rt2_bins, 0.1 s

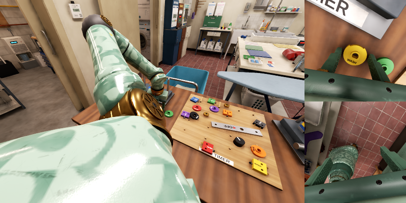R 444 -281 175, 0 0 -100, 0 -100 0, 110. L 188 596 17, 4 6 -100, 91 -41 1, 60. Base. Head 83 38. Camera 96 86 475, 9 78 -62, 99 -12 0

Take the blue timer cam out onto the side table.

0 128 128 128 128 128 128 0 128 128 134 128 128 128 115 128 128 128 128 128
